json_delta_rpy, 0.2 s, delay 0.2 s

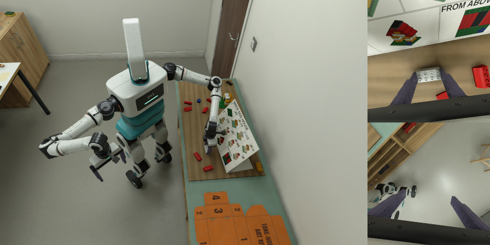R 304 -402 333, 0 0 -100, 0 -100 0, 128. L 471 201 28, 0 0 -100, 80 -60 0, 62. Base. Camera 876 -525 1336, -41 47 -78, 72 69 3

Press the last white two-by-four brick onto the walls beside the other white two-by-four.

{"left": {"position": {"x": -26.3, "y": 27.1, "z": 20.6}, "rotation": {"roll": 0.0, "pitch": 0.1, "yaw": -0.5}, "grip": 0.41}}
